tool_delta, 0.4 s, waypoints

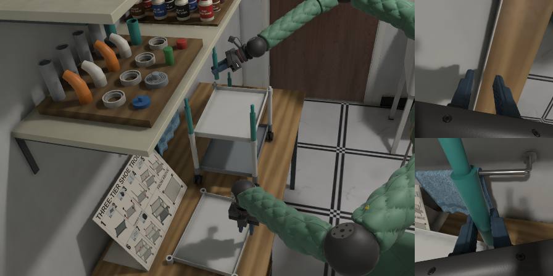R -62 934 1551, -91 41 -8, -9 0 100, 20. L 21 1231 901, 0 100 0, 93 0 -36, 30. Base. Camera 1298, -6 65 76, 100 10 0

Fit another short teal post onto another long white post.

R490499521500500500481 L500500501
